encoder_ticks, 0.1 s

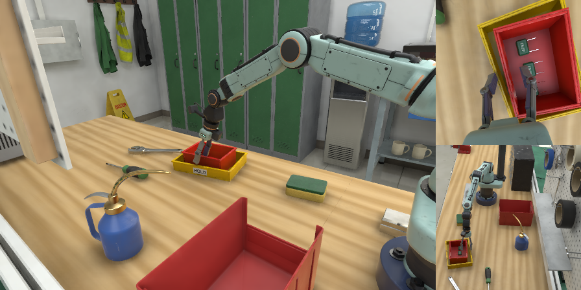R joints 11 68 -3 56 -10 34 -13, 587 -99 60, 38 1 -93, 14 -99 5, 40. Camera 70 444 402, 59 -71 -38, -78 -62 -5
2169,2820,2009,2685,1938,2434,1900,40

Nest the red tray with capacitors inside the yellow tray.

2168,2818,2009,2684,1938,2440,1900,40
